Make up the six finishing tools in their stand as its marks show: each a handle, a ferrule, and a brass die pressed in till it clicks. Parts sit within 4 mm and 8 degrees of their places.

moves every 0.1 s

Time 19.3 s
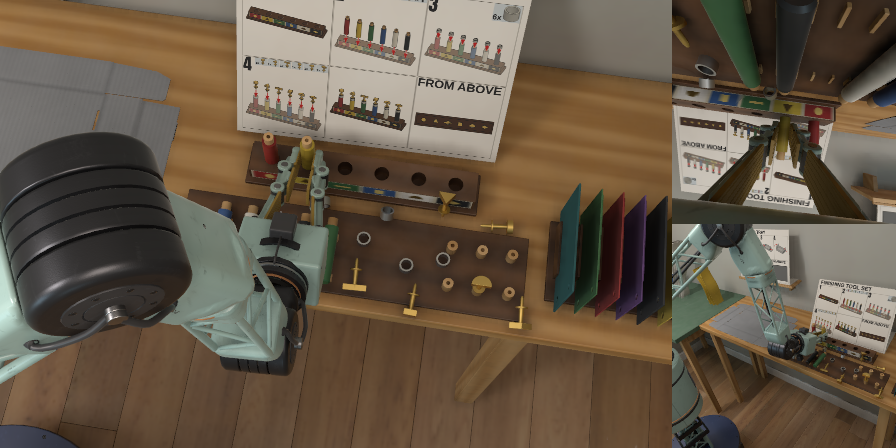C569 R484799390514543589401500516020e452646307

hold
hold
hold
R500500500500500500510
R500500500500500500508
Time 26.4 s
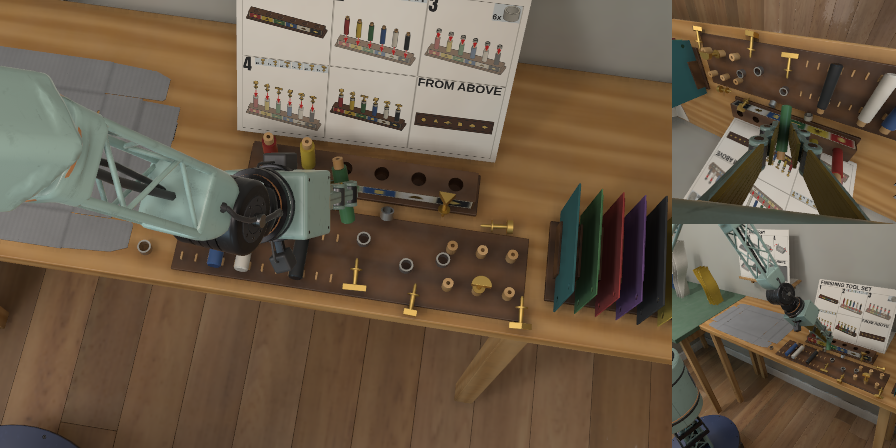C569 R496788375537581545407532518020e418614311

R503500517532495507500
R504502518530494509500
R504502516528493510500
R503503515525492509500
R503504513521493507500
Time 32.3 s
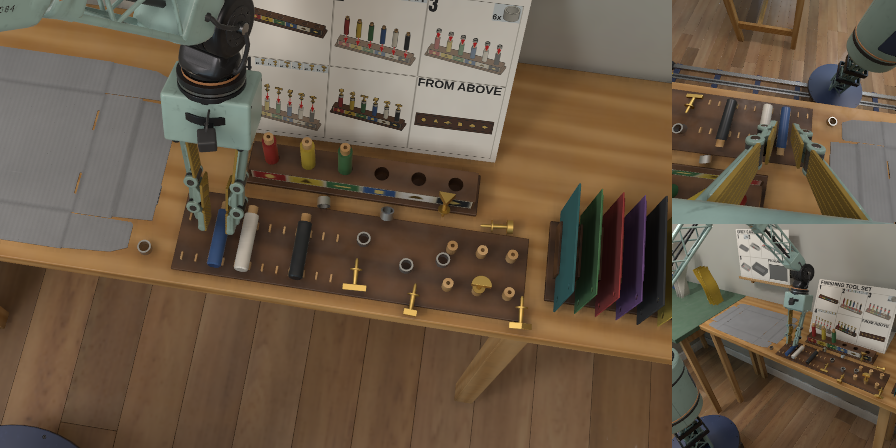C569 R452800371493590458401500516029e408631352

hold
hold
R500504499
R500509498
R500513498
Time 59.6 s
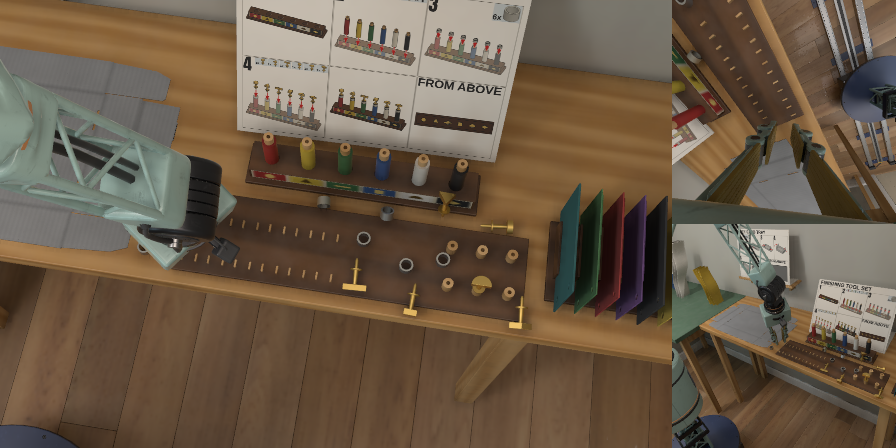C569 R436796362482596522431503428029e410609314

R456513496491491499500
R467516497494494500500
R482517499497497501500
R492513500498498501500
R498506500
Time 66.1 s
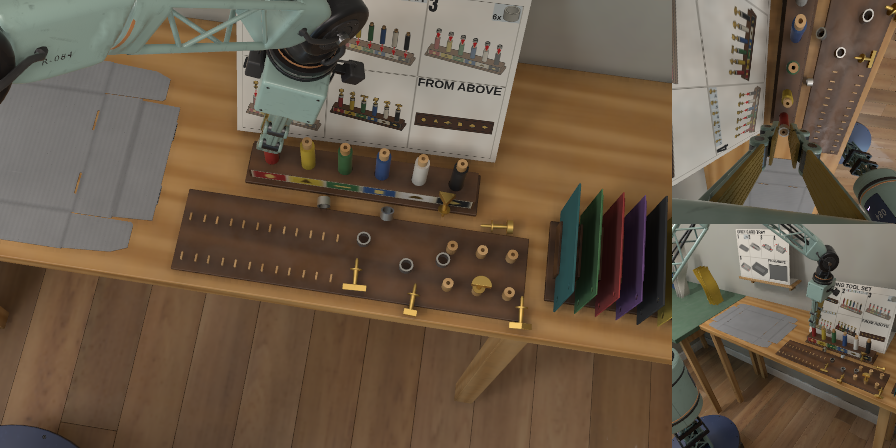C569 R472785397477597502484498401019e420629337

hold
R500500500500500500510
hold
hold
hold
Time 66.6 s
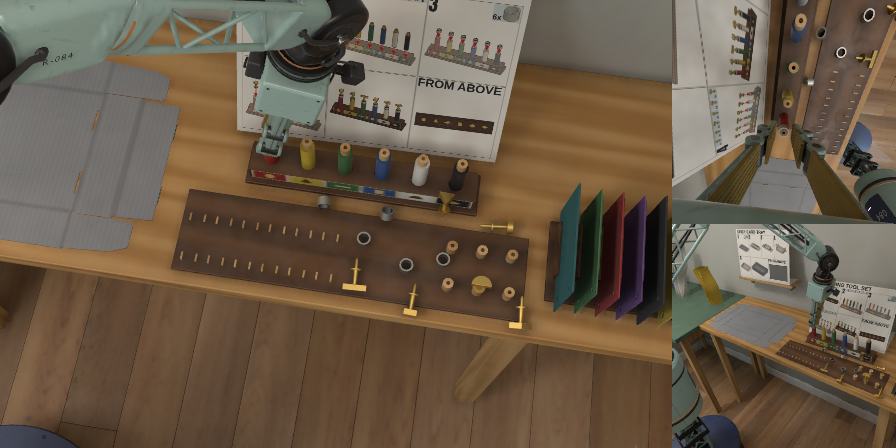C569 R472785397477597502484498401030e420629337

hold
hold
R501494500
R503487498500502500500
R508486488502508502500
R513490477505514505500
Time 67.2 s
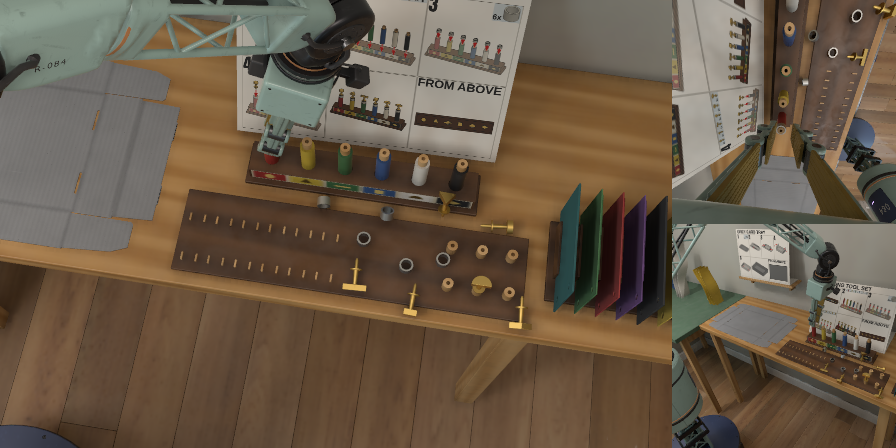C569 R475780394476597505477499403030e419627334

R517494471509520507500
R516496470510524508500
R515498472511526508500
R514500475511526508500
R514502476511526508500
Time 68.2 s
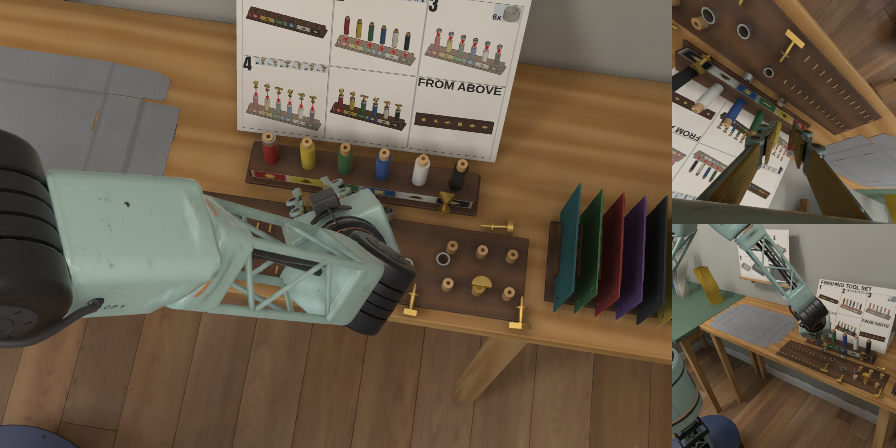C569 R489787372484576563406508467030e437625298

R506529503509524507500
R504528506509522506500
R502527508507518504500
R501525509505514503500
R500519508503509502500
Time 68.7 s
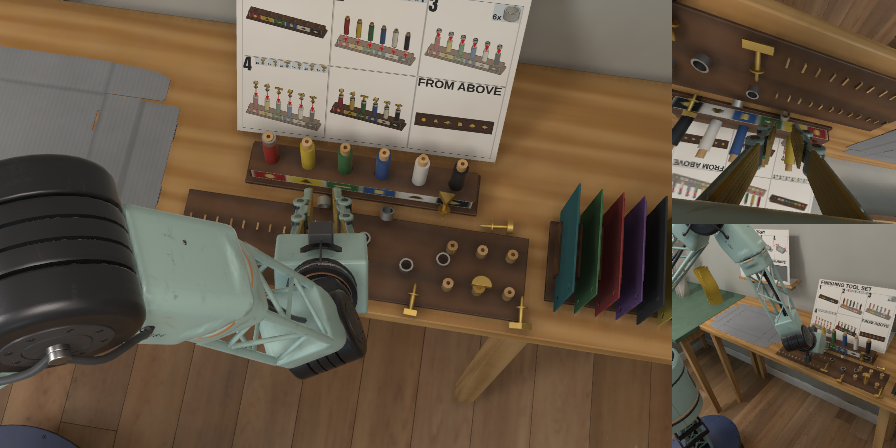C569 R491801375500566575400500500030e447636298

R500512506
R499506503
hold
hold
hold
hold
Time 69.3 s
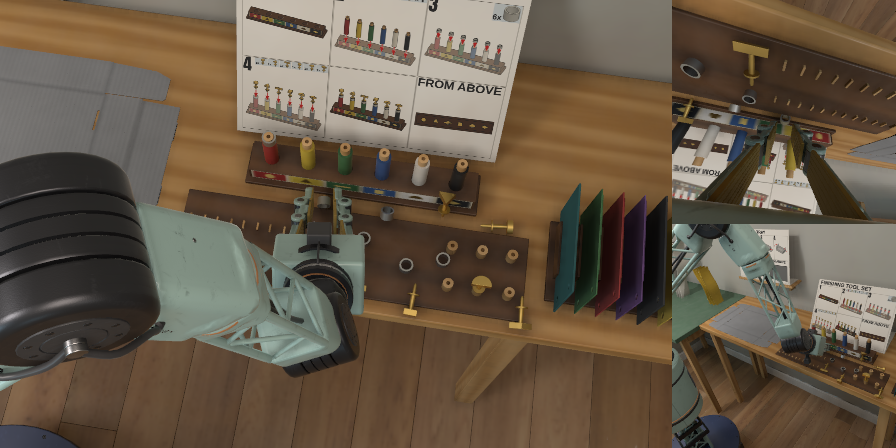C569 R491804376501566575400500502030e449638300

R500502502
R500505503
R500509505
R500511505
R500511505
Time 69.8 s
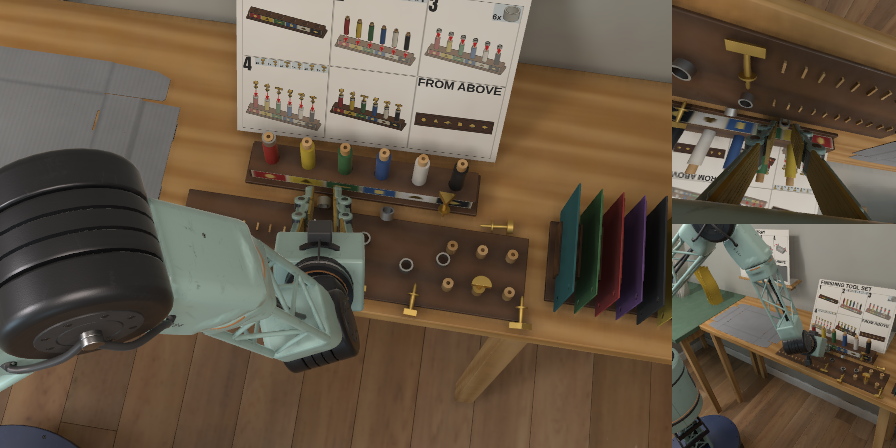C569 R491808378501566575400500502030e450641301

R500507503
R500503501
hold
hold
R500501500500500500470
hold
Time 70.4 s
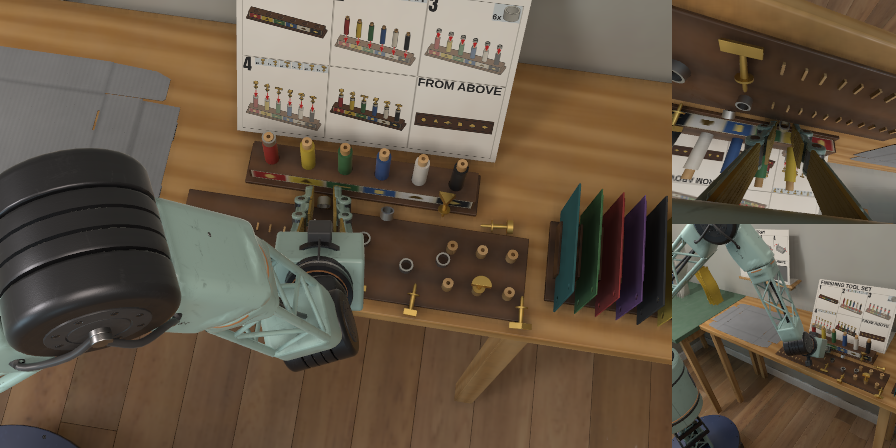C569 R491809379501565576400500502030e451643302

hold
hold
hold
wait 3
R501495500
R501489500
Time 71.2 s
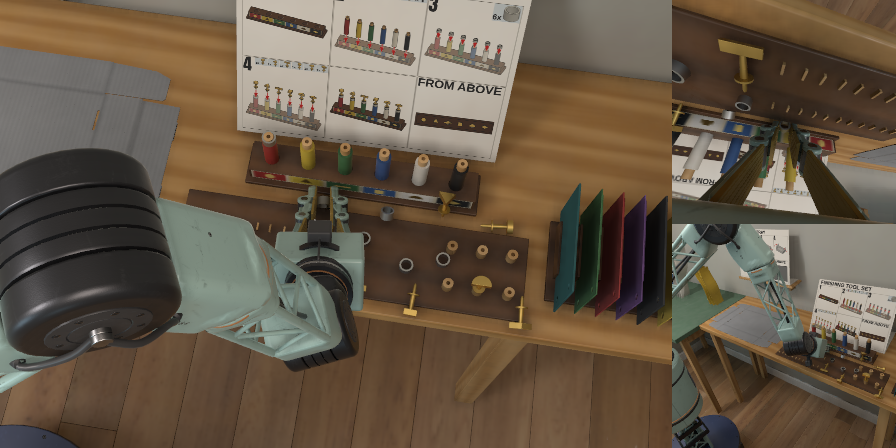C569 R491808379501565576400500502020e451643302

R500479500501501503500
R499470500502503508500
R499463500502505515500
R500459500502506520500
R500462501501506522500
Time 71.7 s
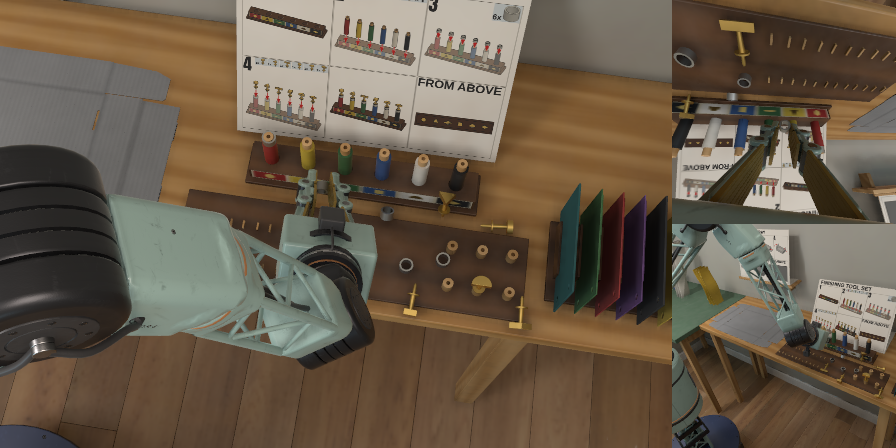C569 R491792379495564577402481510020e444633298

R500466501500505523500
R499470501498505523500
R499472500495504522500
R499473501493504521500
R500474502490505521500
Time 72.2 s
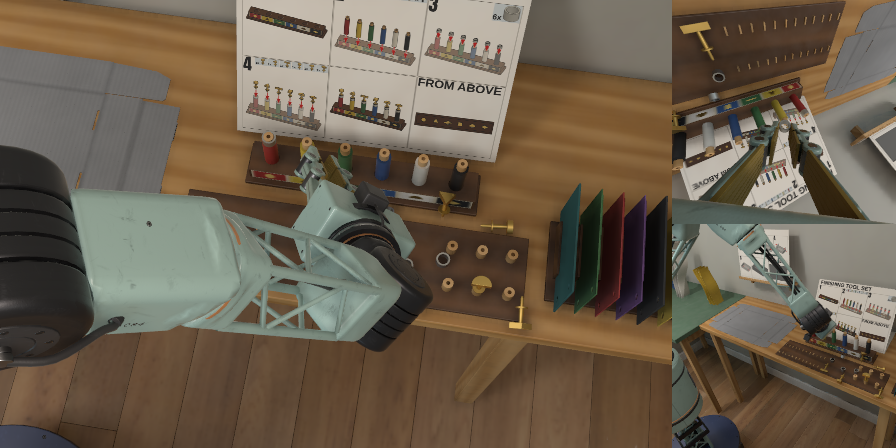C569 R491775379478564574420445523020e440628296

R499474503488505520500
R499474505486505518500
R499475507484505516500
R498478510481506514500
R498480515479506513500
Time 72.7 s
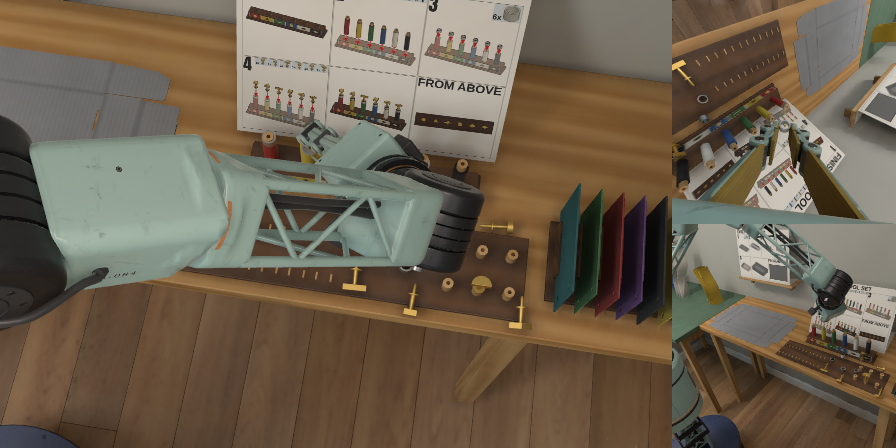C569 R490761382463573557444433549020e435625302

R497488520478507511500
R497499523477507509500
R497510523476509508500
R497519519475510507500
R498526513476511505500
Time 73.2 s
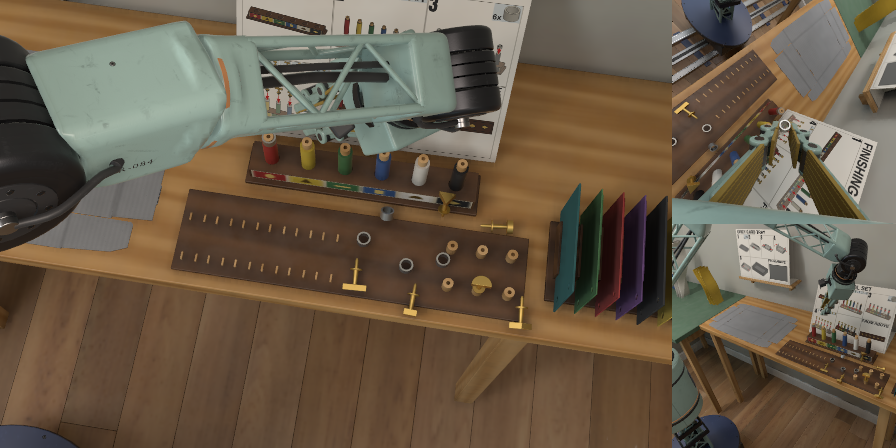C569 R489761392456585528466455583020e435633320

R499529509476512503500
R499529506477511502500
R498529505479510500500
R499528503483508499500
R499524501487506499500
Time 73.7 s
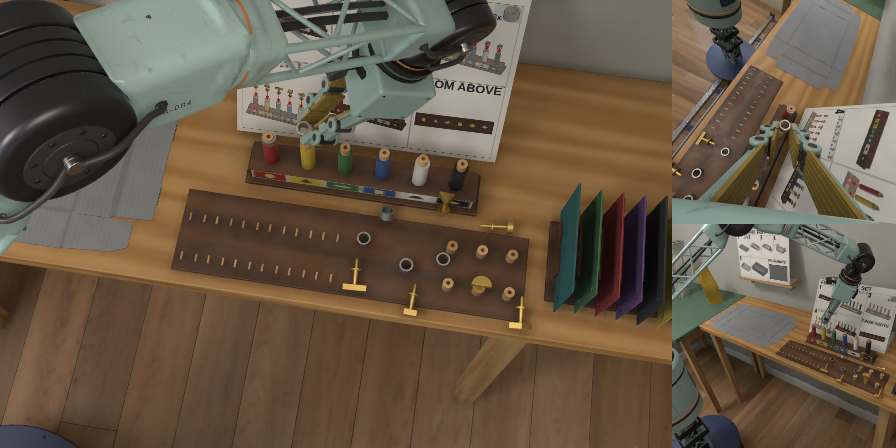C569 R489776395455589502486491599020e439648336

R500518500491504499500
R499512500495502500500
R499507500
R500503500
hold
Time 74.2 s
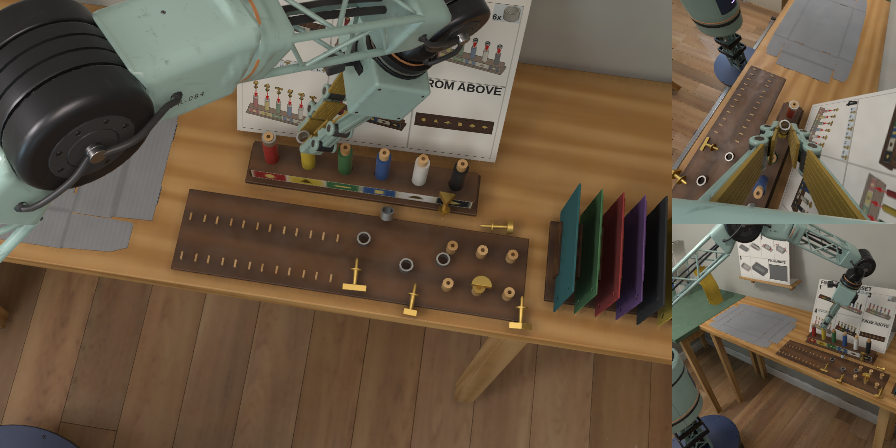C569 R488782395455589495489500599020e440653340

hold
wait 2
R500501500
R500504501500500499500
R501505501
R502503500500500499500
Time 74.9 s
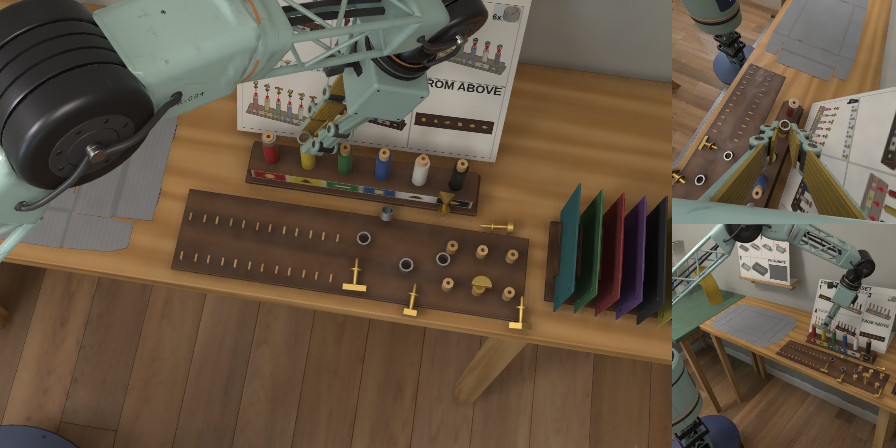C569 R489784395456590495489500599020e440653340

R502502500500500501500
R502502500500500504500
R502503500499500508500
R502504500499500512500
R501506500499500514500
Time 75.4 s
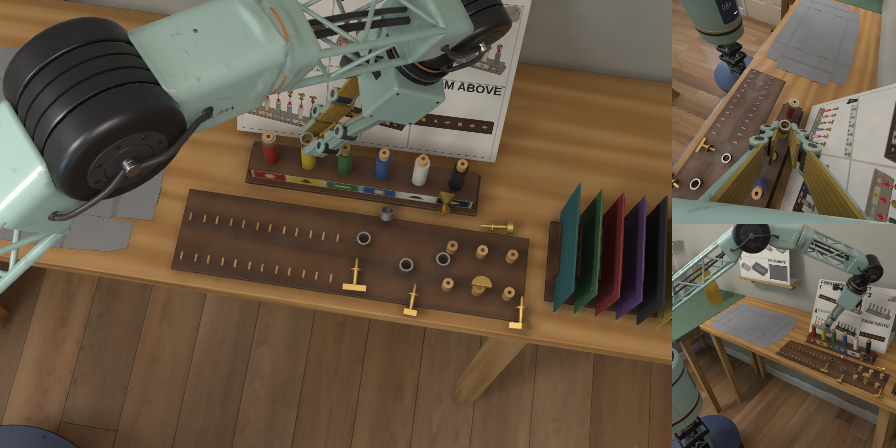C569 R490785395446584494489500599020e445662341

R500507500499500513500
R500507501499501510500
R499506500500501506500
R499506500500500503500
hold
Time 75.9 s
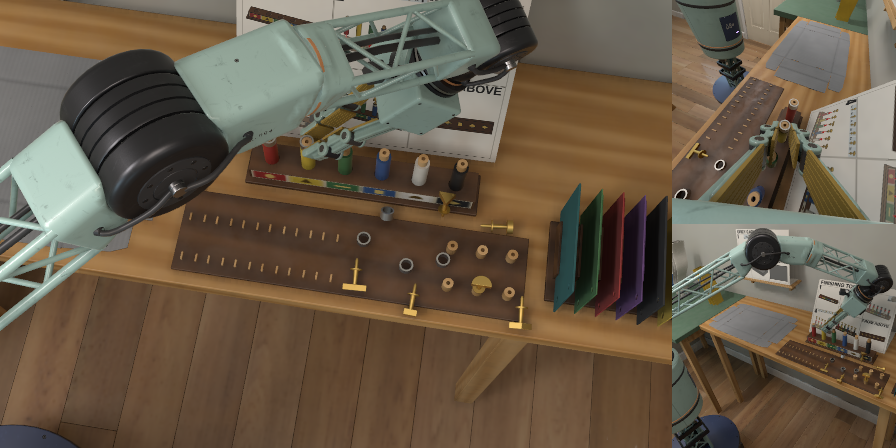C569 R490788396436577494490499599020e452677342

hold
hold
R500500500500500500510
R500500500500500500509
hold
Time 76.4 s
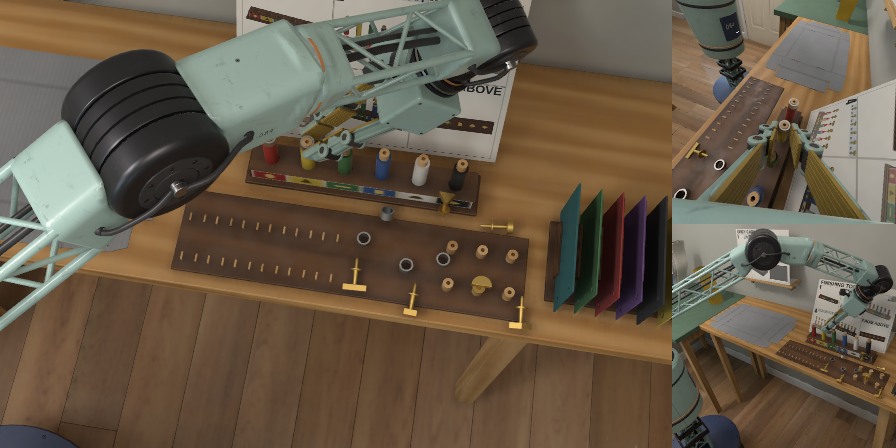C569 R490788396436576494490500599029e452677343

hold
hold
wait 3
R503494500
R506486500500501499500
R511474498499503494500
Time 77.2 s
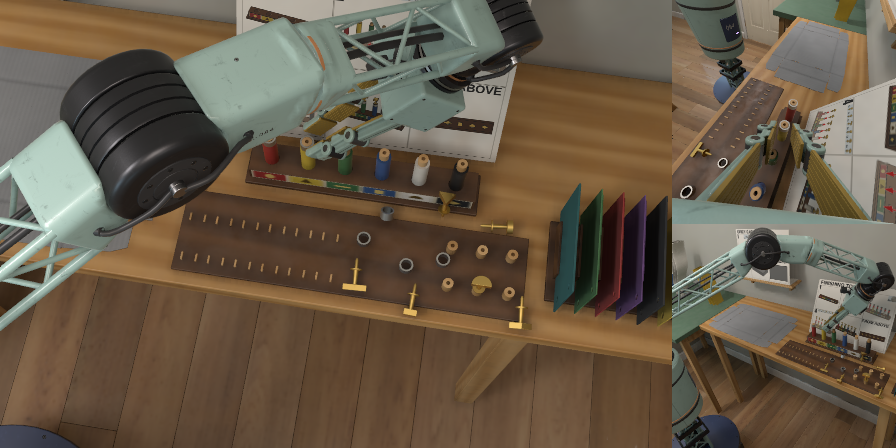C569 R492784395437577494491500600029e452676342

R514467494498506489500
R515471486498508485500
R515482478498509483500
R513490473497509481500
R511501470497510479500
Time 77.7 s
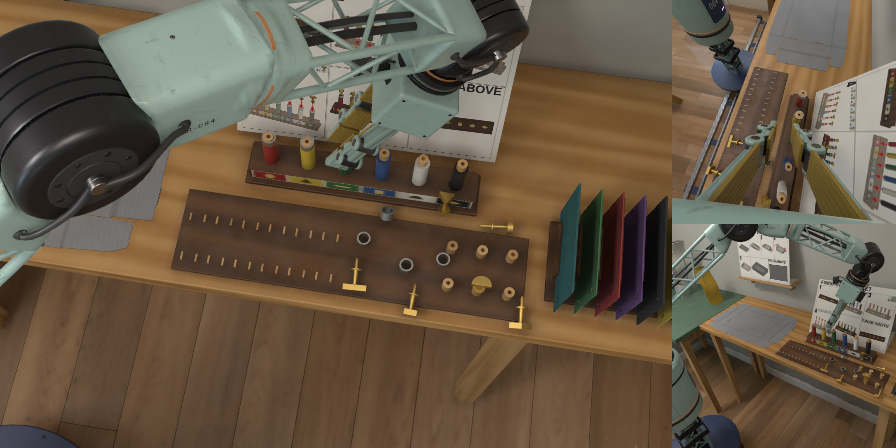C569 R499774385460592499508505600029e442650332

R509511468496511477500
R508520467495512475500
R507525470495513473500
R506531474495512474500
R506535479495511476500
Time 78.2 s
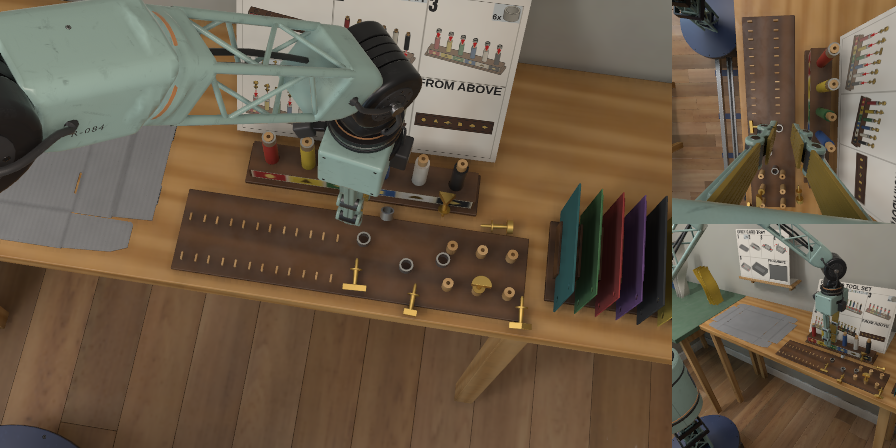C569 R503788369501600496533503594029e427627324

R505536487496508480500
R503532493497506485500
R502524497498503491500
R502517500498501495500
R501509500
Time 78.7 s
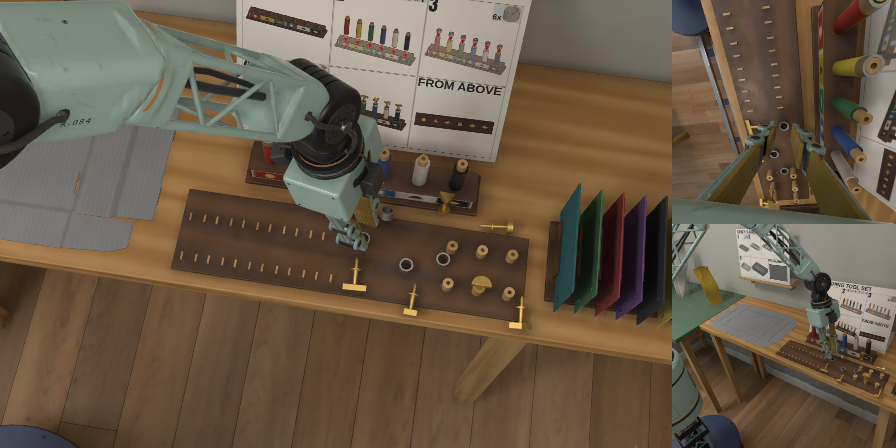C569 R505801366519598492541500591029e425629329

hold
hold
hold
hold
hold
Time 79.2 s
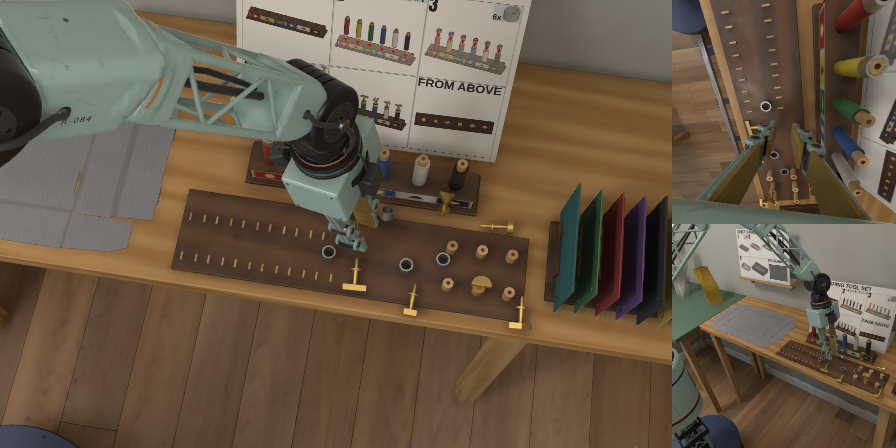C569 R505802366519598492541500591029e425629330

hold
R500496500500501500500
R500491500500502500500
R500481500500504500500
R500472500500507500500
R500461500500512500500
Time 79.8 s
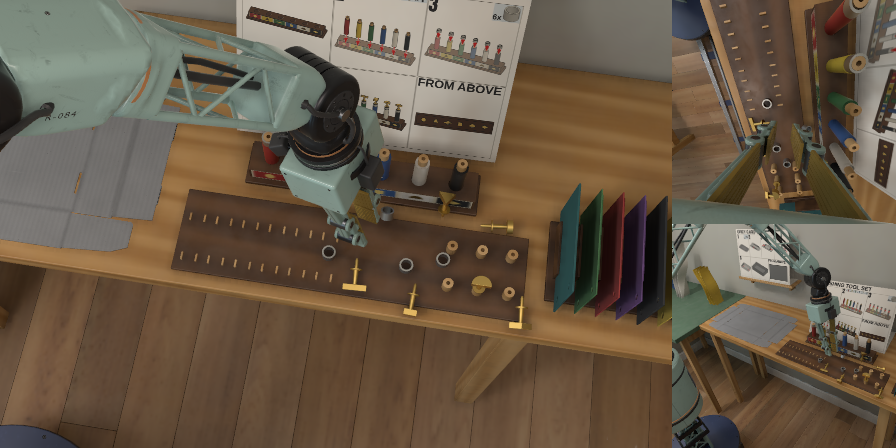C569 R505794366519598491547499589029e422625328

R499455500500517500500
R496453499500520501500
R492454498499522501500
R483463497499524501500
R475477495499524501500
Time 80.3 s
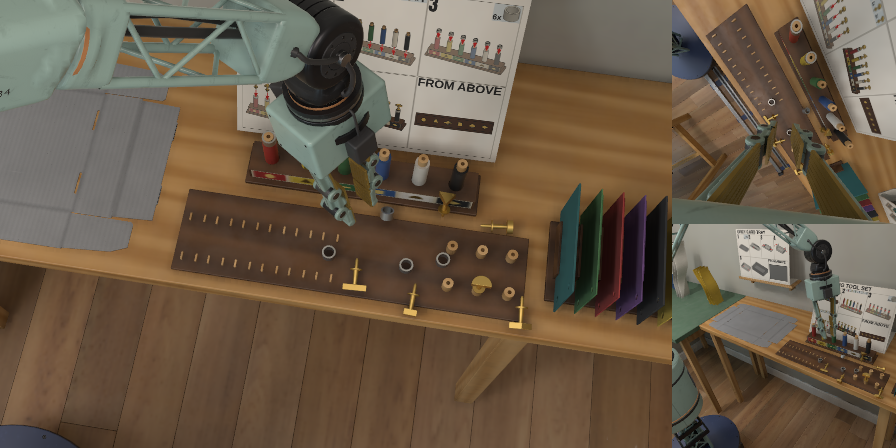C569 R501770365514598485576499565029e413615323

R475503493499524501500
R480529493499524501500
R488546493499523502500
R493548493499521502500
R497546494500518501500
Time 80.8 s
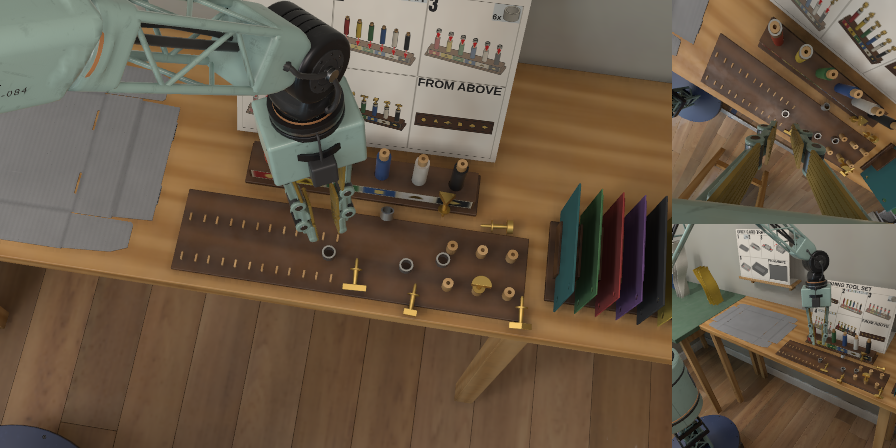C569 R492784361506598480596500527029e417621328

R499542496500515500500
R500533497500510500500
R500525498501505500500
R500515498501502500500
R500509499
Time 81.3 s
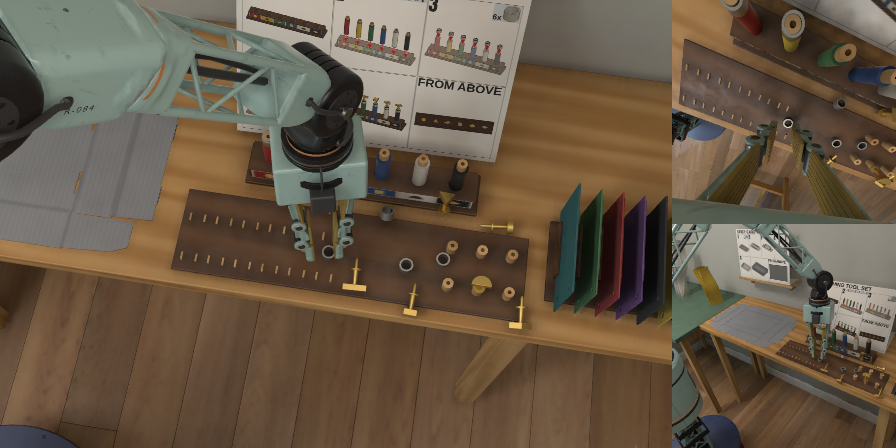C569 R491801359501598479600501510029e426630332

R500504500
hold
hold
hold
hold
R503502501
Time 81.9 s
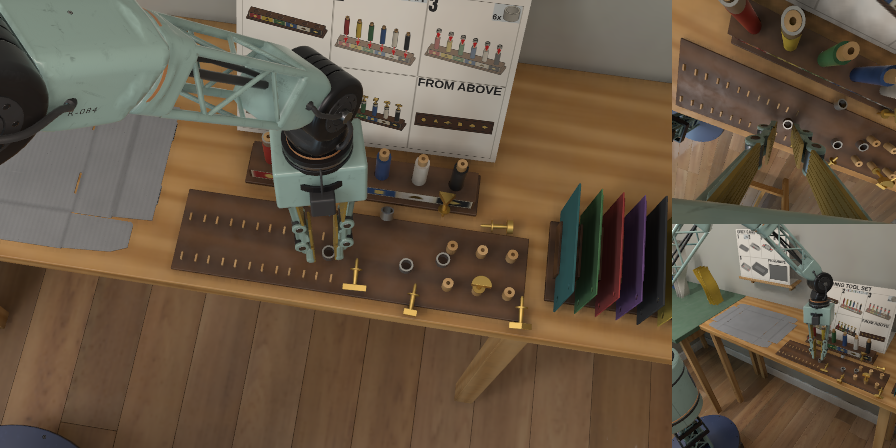C569 R491802359502598479599500510029e426631332

R506505502
R505510501
R502513499
R500512499500500499500
R500508499
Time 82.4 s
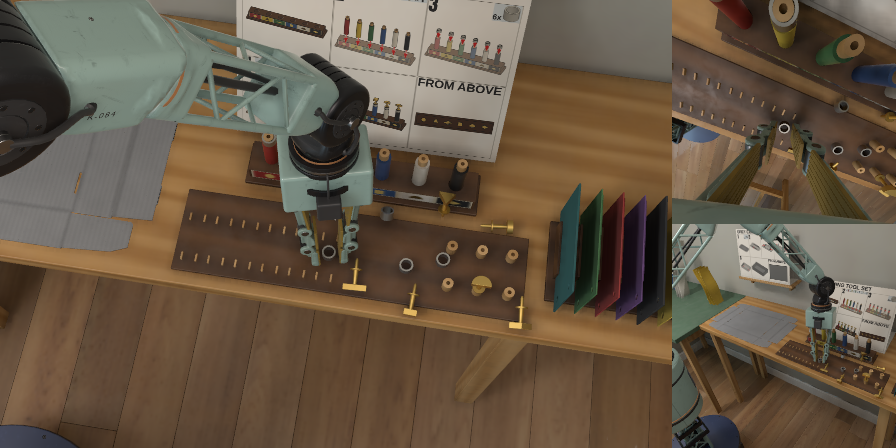C569 R493807360502598479600501510029e429635333

hold
hold
hold
R500500500500500500471
hold
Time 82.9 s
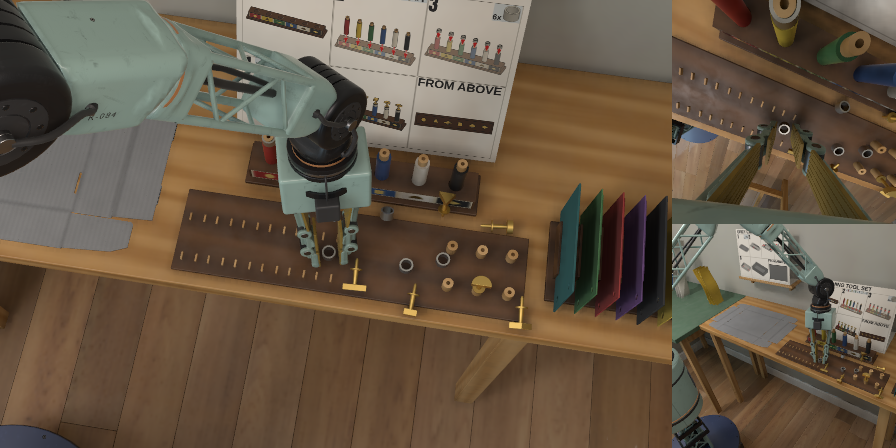C569 R493808359502598479600500510029e429635333

hold
hold
hold
hold
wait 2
R500493500
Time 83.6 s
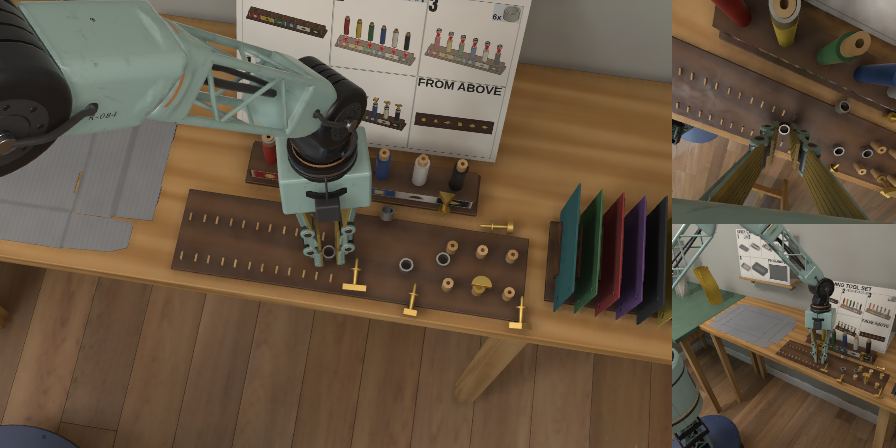C569 R493808359502598479600500510020e429635333

R501485501501500500500
R502473508503498500500
R504466517505496501500
R506459530507493502500
R508458540509490504500
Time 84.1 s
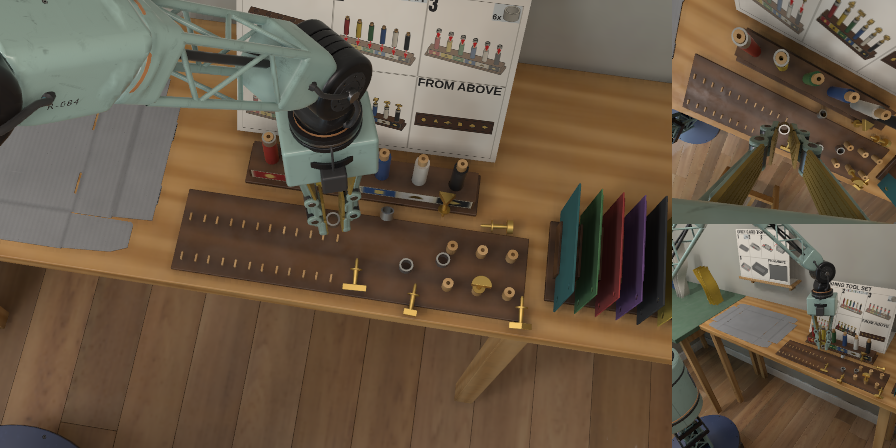C569 R495790369503599488598499518020e423627330

R510462545511488504500
R510469544511489504500
R509480539510491503500
R507491533508493502500
R504502520505496501500
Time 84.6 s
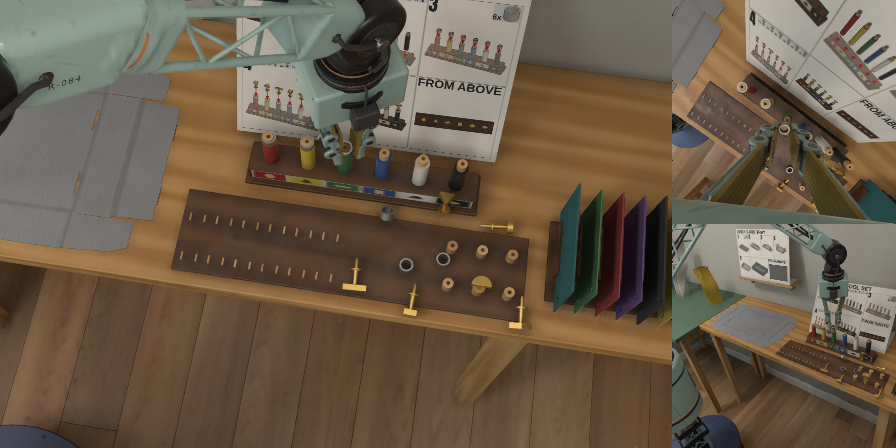C569 R500778389498600502594501535020e422626331

R502508509
R501507502
R500503500
hold
hold
hold
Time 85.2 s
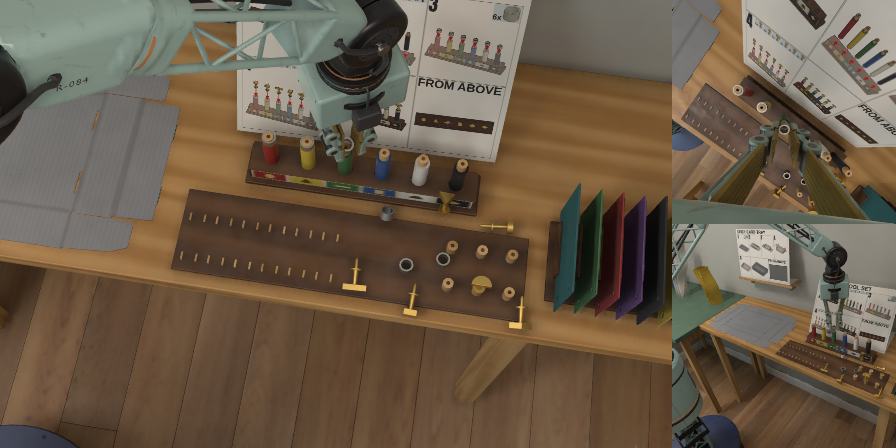C569 R500780391498600503594500535020e423628331

hold
R500502500
R500504500
R499505500
R499503501
R499501502498500499500
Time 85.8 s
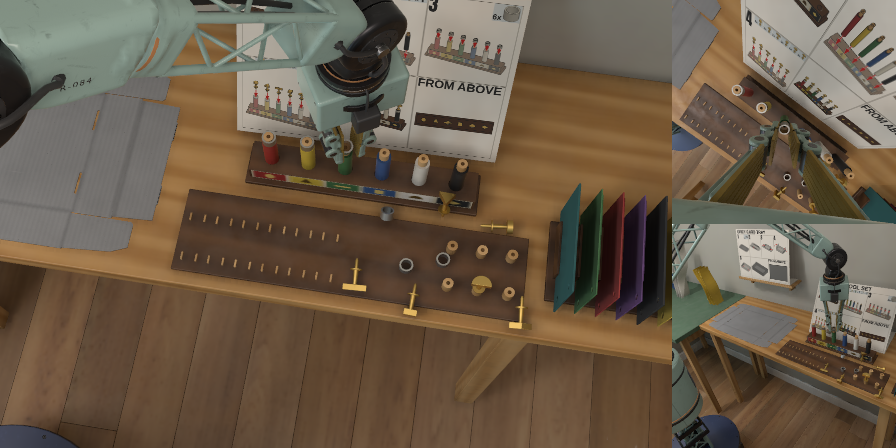C569 R500782391498600503594500535020e423628332

R499501503495500497500
R499502503491500496500
R499502503488500495500
R499503503487500495500
R500504502488500495500
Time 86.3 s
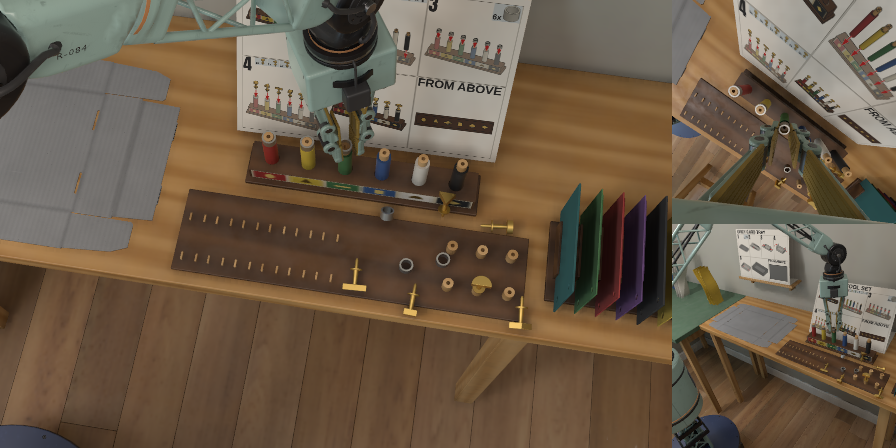C569 R499783392504599488594500535020e421632340

R500505501491500496500
R500505500
R500503500
R500502500
hold
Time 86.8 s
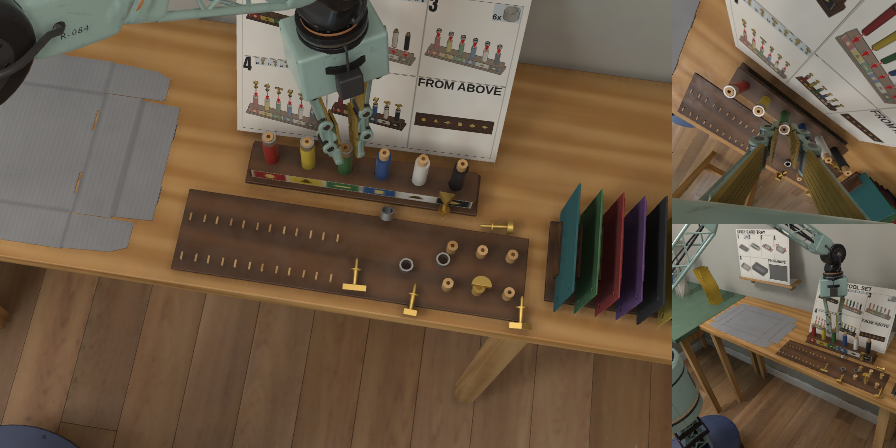C569 R500785392507598480594500535020e420635345

hold
R500500500500500500510
R500500500500500500509
hold
hold
hold
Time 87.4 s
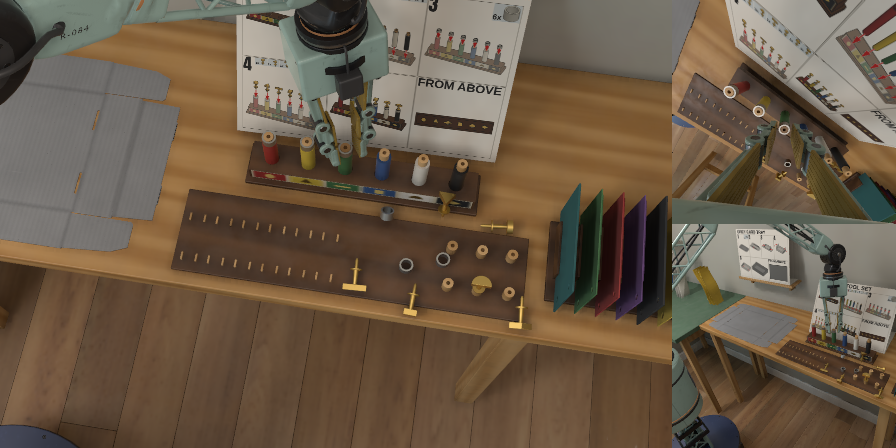C569 R499785392507598480594500535029e420635345

hold
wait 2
R500494500
R500488500
R504479498501503500500
R511476493501507500500
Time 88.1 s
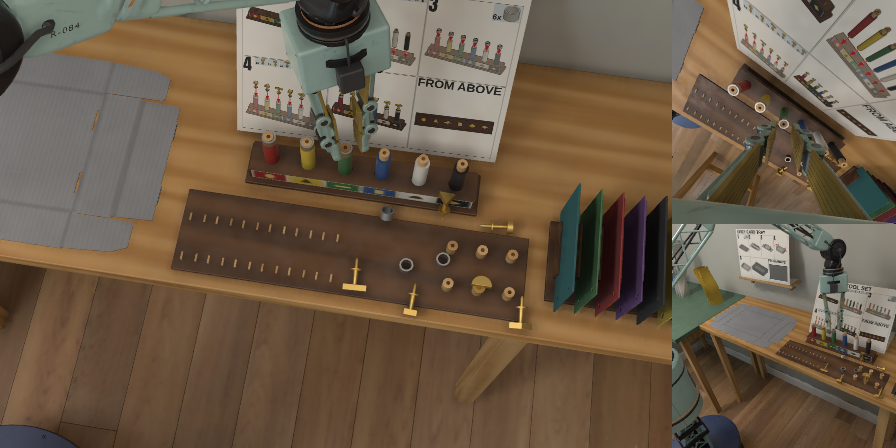C569 R501778392507598481595499532029e419633343

R525483481502512501500
R535497472502517501500
R534520471503521501500
R524538477503522501500
R514546485503519500500
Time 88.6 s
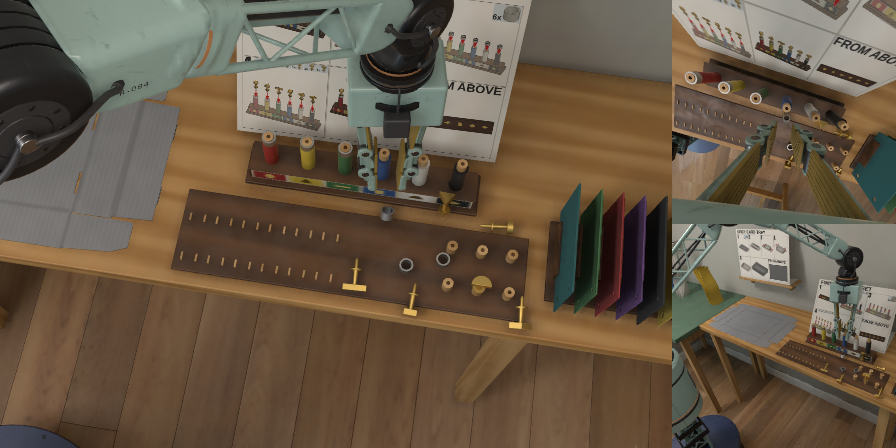C569 R515786379499599484600501498029e431639336

R506544491502515499500
R502536495502511498500
R501529498501507499500
R500520498
R500512499
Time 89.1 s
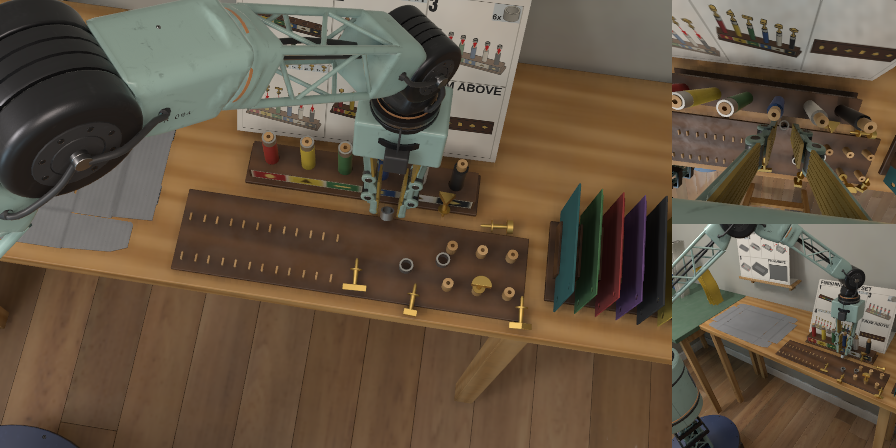C569 R516802377497599486599501483029e439648336

R499505500501500499500
hold
R500500500
hold
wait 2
R500502499
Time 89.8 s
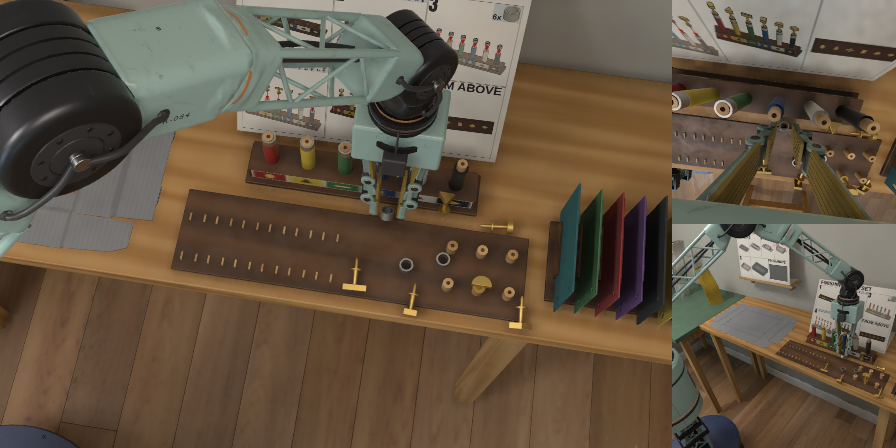C569 R516802377498599487599500483029e439648336

R501505499
R501510499
R500513499
R500512499
R500508500
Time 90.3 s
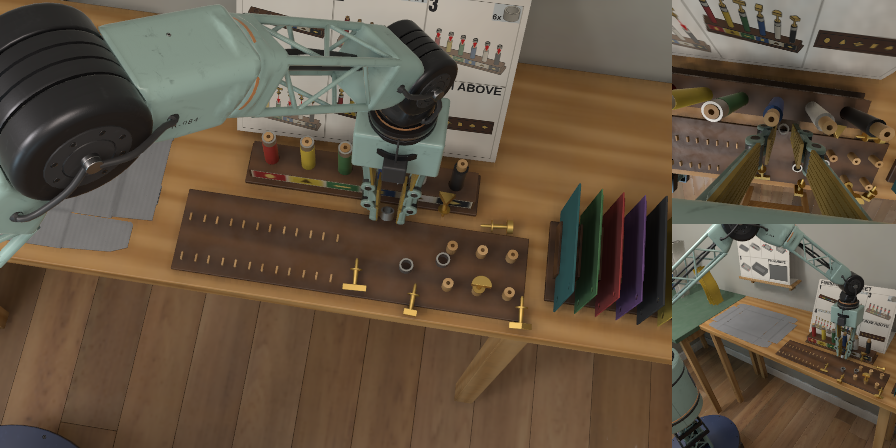C569 R516808377498599487599500483029e440651337

hold
hold
hold
R500500500
R500500500500500500471
hold
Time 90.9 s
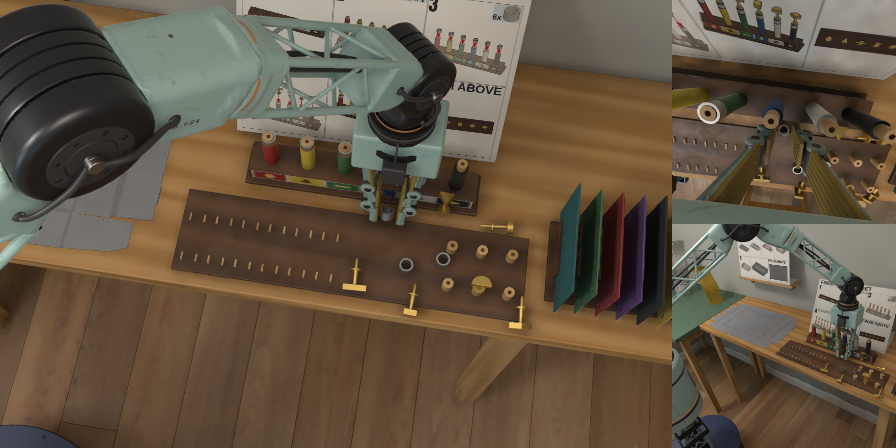C569 R516808377498599487599500483029e441651337

R500500500
hold
hold
hold
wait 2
R500496500
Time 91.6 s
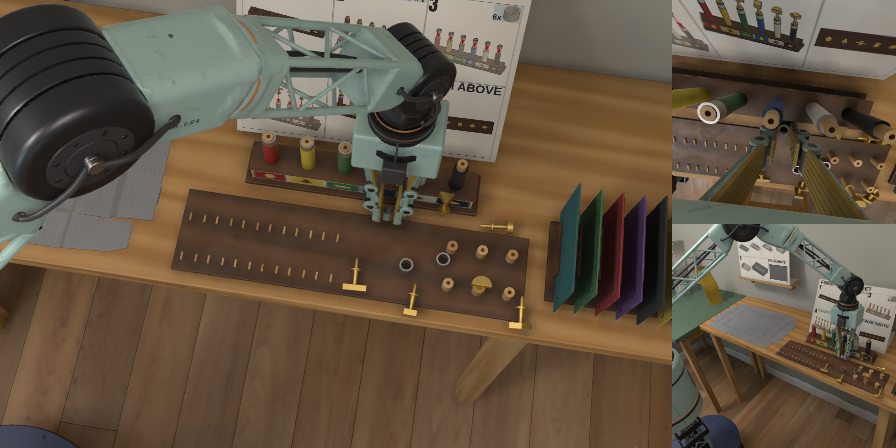C569 R516808377498599487599500483019e441651337

R500489500
R500479500502497500500
R500471500504493501500
R499464501507488501500
R500460503510484502500
